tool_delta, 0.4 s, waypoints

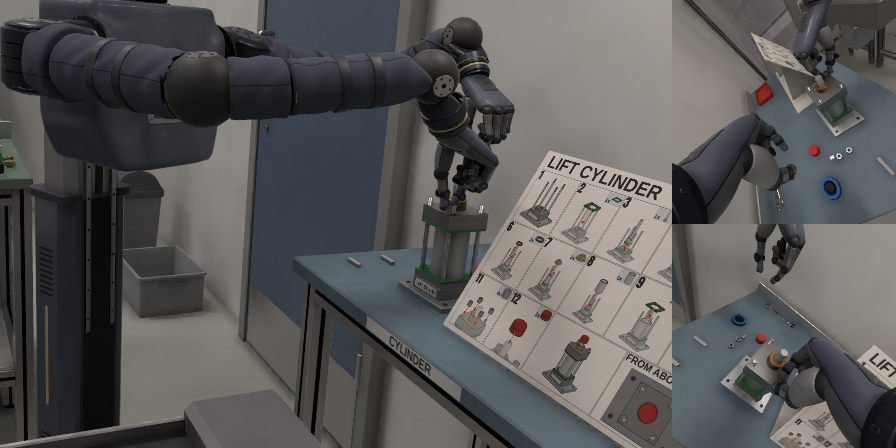R 202 259 1146, -6 99 9, 81 0 58, 0, tips 18 37 124, 16 55 124, 7 45 62, -10 43 56, -22 42 51. L 271 211 1358, 0 100 0, -45 0 89, 12, tips 15 -28 124, 15 -66 126, 7 -43 74, -10 -40 66, -22 -39 59. Base. Camera 427, 2 26 97, 100 -9 0

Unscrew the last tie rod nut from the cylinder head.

R497500495493507550500t500499500i500501500m500500501r500500500l500500500 L500499501t500500500i500501500m500500500r500500500l500500499 B500500500
